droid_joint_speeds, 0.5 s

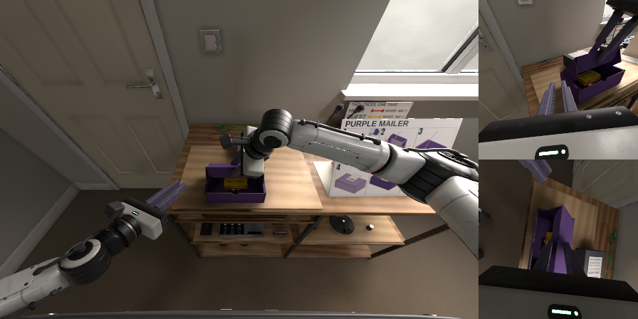R joints 71 25 -76 105 59 -75 -16, 497 16 154, 34 34 -88, 94 -1 35, 30. L joints -9 68 -38 134 -36 -32 88, 440 195 133, 87 -37 -32, -39 -92 3, 16. Torso joints 383. Base. Head 0 47. Camera 149 0 572, 68 0 -73, 0 -100 0

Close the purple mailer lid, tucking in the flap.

[-0.26, 0.09, -0.31, 0.44, -1.08, 0.06, 0.43, 0.67, -0.26, 0.14, 0.28, -0.08, -0.48, 0.19, 0.57, 0.87, 0.000, 0.000, 0.000, 0.000, 0.00, 0.00]
